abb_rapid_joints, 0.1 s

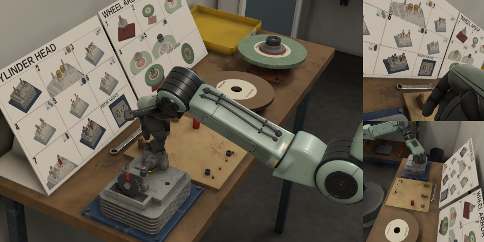R joints -23 19 90 -30 -81 47, 676 148 113, 6 -3 -100, 89 -45 7, 6, tips 16 38 128, 24 73 131, 8 53 90, -13 48 80. Torso joints 774. Camera -164 904 918, 59 -60 -55, -69 -72 5
MoveAbsJ [-22.8,19.3,89.7,-30.5,-81.3,46.6], vmax, fine, tool0;
g_MoveTo 5.7;
Set_thumb [15.5,38.2,128.3];
Set_index [23.8,73.4,130.5];
Set_middle [8.3,52.5,89.6];
Set_ring [-13.3,48.0,80.0];
Set_torso [774.0];

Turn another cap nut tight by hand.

MoveAbsJ [-25.2,18.9,90.0,-31.6,-82.1,48.7], vmax, fine, tool0;
g_MoveTo 5.0;
Set_thumb [23.5,39.4,129.0];
Set_index [23.9,73.4,130.6];
Set_middle [8.3,52.5,89.2];
Set_ring [-13.3,48.4,79.5];
